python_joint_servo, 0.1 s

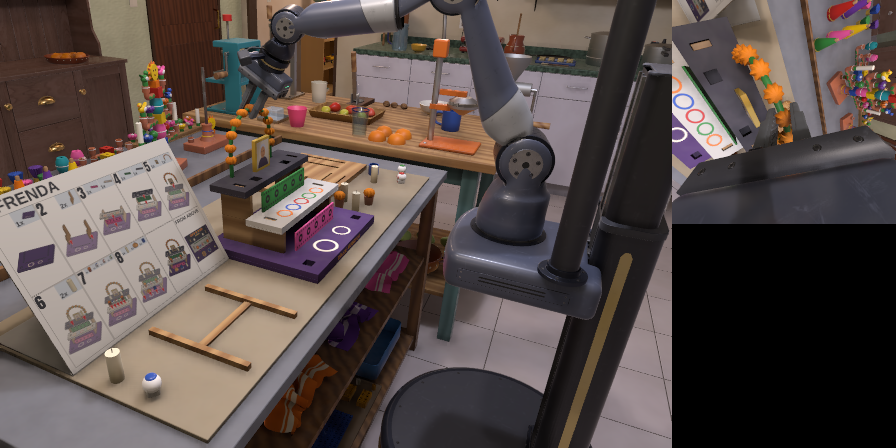R joints -11 35 65 -8 51 -75, 673 100 314, 50 0 -87, 87 0 50, 20. Torso joints 502. Base. Camera 14 1088 595, 36 -83 -44, -91 -41 4
arm.servo_j([-0.198, 0.609, 1.126, -0.132, 0.894, -1.316])
arm.gripper.move(0.020)
torso.move(0.502)
base.move(0.000, 0.000, 0.000)

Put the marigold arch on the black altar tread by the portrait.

arm.servo_j([-0.195, 0.613, 1.120, -0.122, 0.902, -1.322])
arm.gripper.move(0.035)
